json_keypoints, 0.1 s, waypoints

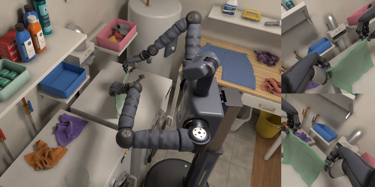R 449 -369 1109, 25 13 -96, 97 2 26, 2, tips 15 40 122, 21 57 124, 4 58 124, -13 55 121, -28 57 109. L 495 -165 1108, 16 -25 -95, -86 43 -26, 3, tips 16 -40 122, 21 -57 125, 4 -59 124, -13 -54 122, -28 -56 109. Base. Camera 344 933 2224, 1 -70 -71, -100 -7 6
{"right": {"points": [418.8, -385.4, 1223.7, 438.1, -369.6, 1105.7, 459.8, -369.2, 1111.5], "thumb": [15.5, 40.0, 122.3], "index": [20.8, 56.9, 124.2], "middle": [4.0, 58.1, 124.4], "ring": [-12.7, 54.9, 121.5], "little": [-27.9, 57.0, 109.4]}, "left": {"points": [476.2, -134.5, 1222.5, 485.7, -159.7, 1105.0, 505.2, -169.5, 1110.9], "thumb": [15.6, -40.3, 122.2], "index": [21.3, -56.9, 124.5], "middle": [4.3, -59.0, 124.5], "ring": [-12.8, -54.0, 121.8], "little": [-27.7, -56.4, 109.0]}, "base": [0.0, 0.0, 0.000]}

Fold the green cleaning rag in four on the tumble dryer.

{"right": {"points": [418.6, -385.9, 1223.5, 439.1, -370.1, 1105.9, 458.5, -369.7, 1111.0], "thumb": [16.0, 41.5, 121.8], "index": [20.7, 55.1, 123.7], "middle": [4.0, 58.9, 124.8], "ring": [-12.7, 54.8, 121.5], "little": [-27.8, 57.9, 109.4]}, "left": {"points": [475.9, -134.7, 1222.4, 486.4, -160.4, 1105.2, 503.9, -169.2, 1110.5], "thumb": [16.0, -41.9, 121.7], "index": [21.1, -54.7, 123.9], "middle": [4.3, -59.6, 124.4], "ring": [-12.8, -54.9, 121.8], "little": [-27.6, -57.3, 109.0]}}
